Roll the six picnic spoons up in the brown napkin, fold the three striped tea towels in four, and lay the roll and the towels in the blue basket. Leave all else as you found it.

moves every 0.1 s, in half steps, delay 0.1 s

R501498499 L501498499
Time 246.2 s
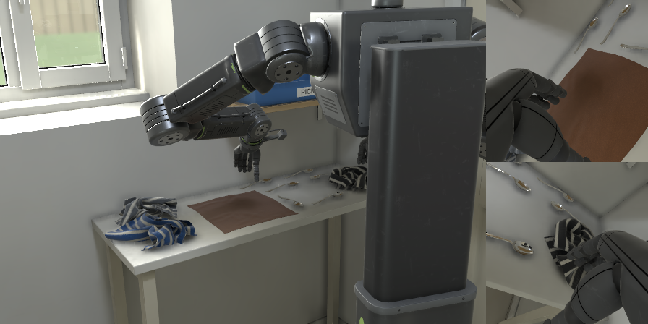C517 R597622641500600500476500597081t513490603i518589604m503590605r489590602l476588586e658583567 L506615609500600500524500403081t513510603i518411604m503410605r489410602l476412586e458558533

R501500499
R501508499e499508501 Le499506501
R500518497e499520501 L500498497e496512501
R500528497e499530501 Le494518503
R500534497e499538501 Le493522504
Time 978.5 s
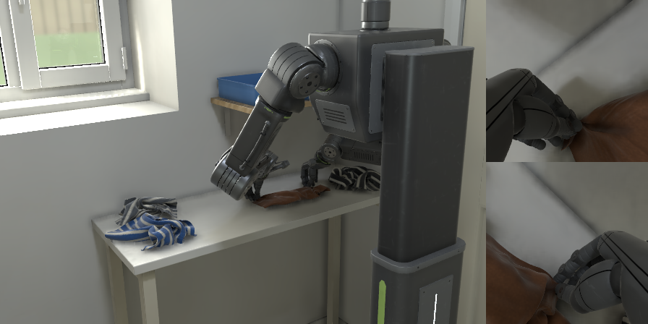C517 R555649676495599509450489586000t513539602i519547605m503546605r490542602l477543592e634605614 L510649654509598517546511412000t509459604i517461604m501459607r489461602l476460592e495598554

R500500500t501508497i498492497m501498499r500502500l500502500 Lt505485494i499508496m503507496r500499500l500499500
Rt500498501i498498499m500501500r500506500l499506500 L500502500t503500499i500498500m501499498r500494500l500494500
R499500501t500491503i498502500m500503501r500507500l500507500 L499502499t502503500i501498500m500500498r500496500l500496500
Rt500487503i499505500m500505501r500507500 Lt503510500i501493501m500495498r500492500l500492500
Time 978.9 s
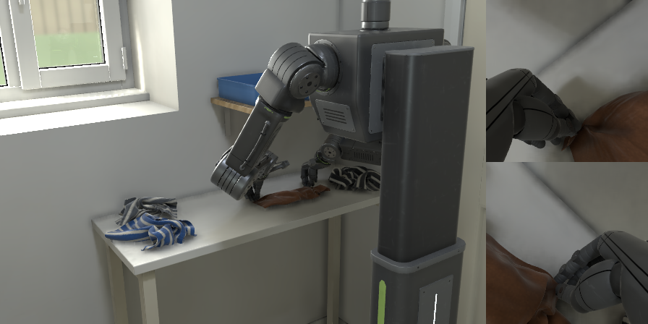C517 R555649677495599509450490586000t512538603i518548606m503547605r490545602l477547592e634605614 L510649654509598517546511412000t509460604i516460604m503456607r489459602l477457592e495598554

R499500501i500503500m500503501r500504500l500504500 L499500499t504506501i501496501m500500498r500498500l500497500
R499500501t500492500i500505500m500505500r500505500l500506500 L497500500499498499500t503510501i500491501m500495499r500493500l500494500
R500500503t500496500i500503500r500504500 L496500501t502510501i500490501m500493500r500492500l500493500
R498500507 L494500503i500492500l500493500
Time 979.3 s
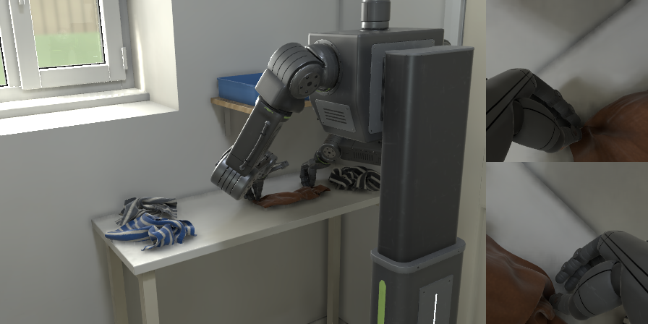C517 R555650677495599509450489586014t512526605i518552605m503552605r490552602l477554592e634605614 L510650654509598516547510412003t512468604i518453605m503452605r489452602l476451592e495598554

R498500510 L491500505l501495500
R498498513 L489498505
R500494511r500501500l500501500 L489494505i500499500m500499500r500498500l500498500
R501490510 L489490503501500501500i500499500m500499500
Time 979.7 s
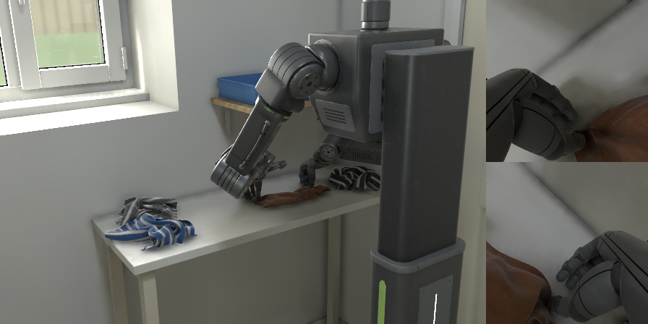C517 R554650679495599509450490586017t512524605i518554605m503554605r490554602l477556592e633605615 L508650656509598516547510412016t513475605i518447605m503447606r489446602l477445592e495598555

R503484509501500501500t500499500i500502500m500501500r500502500l500502500 L490484501t500502500i500498500m500498500r500498500l500498500
R504478507 L492478500503500503500
R504472504504500502500m500502500e511494512 L493472498504500502500i500498500m500498500r500499500l500498500
R504468504504500502500t500498500i500501500m500502500r500501500l500501500 L492470497504500502500t500502500i500498500m500498500r500498500
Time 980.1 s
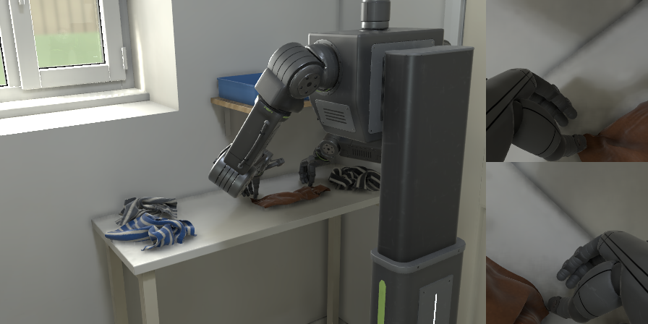C517 R555647681494599509450489586019t512523605i518555605m503555605r490556602l477557592e633604616 L507647656508598517547511413019t512477605i518445605m503445606r489444602l477443592e494597555

R506470503504500502500i500501500r500501500l500501500 L493470496504500502500
R504478502 L496478496
R503488500501500501500
hold
